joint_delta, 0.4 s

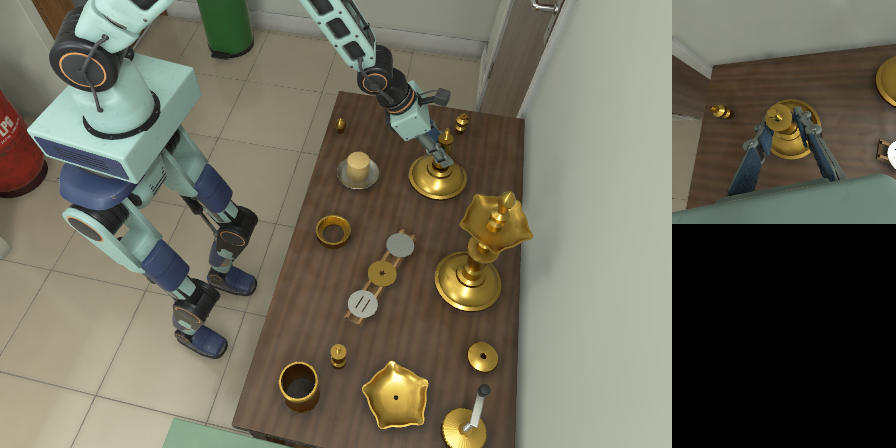R joints -21 46 0 102 5 -4 -3, 645 238 96, 55 21 -81, 34 -94 -1, 36. Torso joints 406. Base. Camera 676 -526 932, -19 51 -84, 94 34 -1

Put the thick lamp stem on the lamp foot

R501499501499500503500464 B500500500
